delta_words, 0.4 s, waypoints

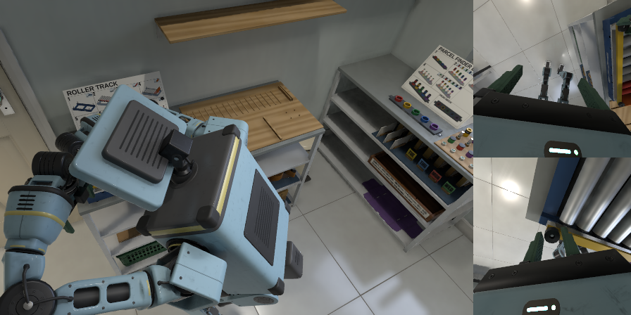R -499 1001 714, 0 100 0, 49 0 87, 36. L -398 814 478, 0 100 0, 18 0 98, 110. Base. Camera 1880, 5 75 66, 100 -7 0

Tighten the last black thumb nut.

R right 0 ccw 52 L right 0 B500500500
